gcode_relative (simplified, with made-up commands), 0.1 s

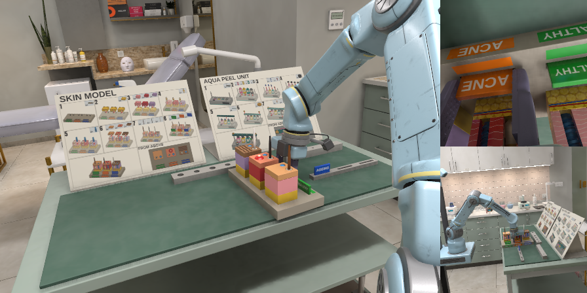R 556 -135 49, 0 14 -99, -100 -7 -1, 49. Camera -77 265 409, 89 -30 -34, -34 -94 -7

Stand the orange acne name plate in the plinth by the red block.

G91 G1 X0.0 Y0.0 Z0.0 A0.0 B0.0 C0.0 S58.8
